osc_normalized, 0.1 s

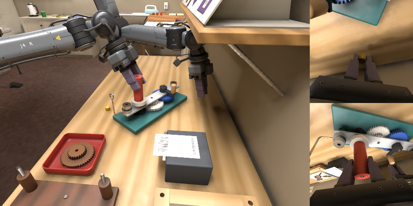R 420 86 146, 48 13 -87, -26 96 0, 35. L 582 286 74, 26 -1 -97, 2 100 0, 19. Base. Camera 771 -312 409, -48 69 -54, 82 58 0

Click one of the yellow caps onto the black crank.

[-0.002, -0.001, -0.030, 0.000, 0.000, 0.000, 1.00, -0.055, 0.001, 0.037, 0.005, -0.031, -0.014, 1.00, 0.000, 0.000, 0.000]
